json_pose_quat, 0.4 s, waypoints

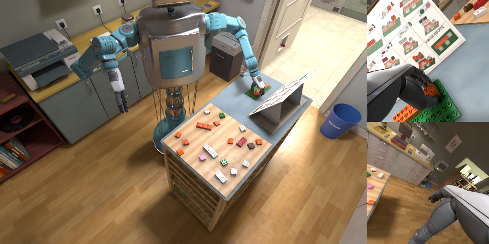R 476 -318 442, 0 0 -100, 100 0 0, 96, tips 15 -12 123, 21 106 124, 4 106 125. L 248 528 27, 0 0 -100, -87 -49 0, 27, tips 15 -25 124, 24 -67 126, 6 -68 125. Base. Camera 1140 -232 1099, -59 15 -80, 26 96 -1
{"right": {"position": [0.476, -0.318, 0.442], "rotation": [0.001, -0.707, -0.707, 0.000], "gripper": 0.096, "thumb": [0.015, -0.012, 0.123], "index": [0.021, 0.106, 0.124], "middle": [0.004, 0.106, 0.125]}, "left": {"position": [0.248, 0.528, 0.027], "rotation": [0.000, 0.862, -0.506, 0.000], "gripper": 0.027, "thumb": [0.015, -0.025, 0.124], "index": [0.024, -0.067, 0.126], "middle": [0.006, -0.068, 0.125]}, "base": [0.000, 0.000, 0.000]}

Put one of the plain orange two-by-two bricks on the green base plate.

{"left": {"position": [0.248, 0.528, 0.023], "gripper": 0.013, "thumb": [0.016, -0.034, 0.123], "index": [0.023, -0.061, 0.125], "middle": [0.006, -0.064, 0.124]}}
